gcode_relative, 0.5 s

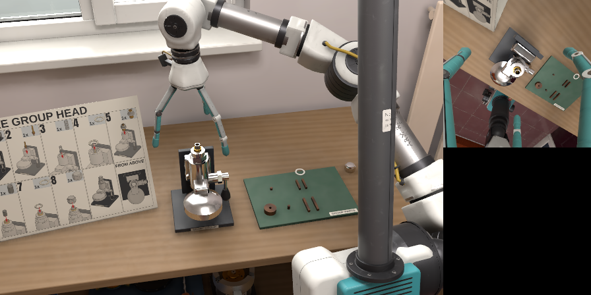R 568 182 247, 2 -5 -100, 0 -100 5, 175, tips 0 -96 200, 83 48 200, -83 48 199. Base. Camera -351 365 928, 76 -20 -61, -27 -96 -2

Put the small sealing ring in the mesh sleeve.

G91 G1 X11.0 Y-54.1 Z7.0 A6.8 B-7.0 C-3.1 S146.7
M100 (thumb) 0.0 17.7 0.3
M100 (index) -15.5 -8.7 0.3
M100 (middle) 16.7 -9.5 0.5
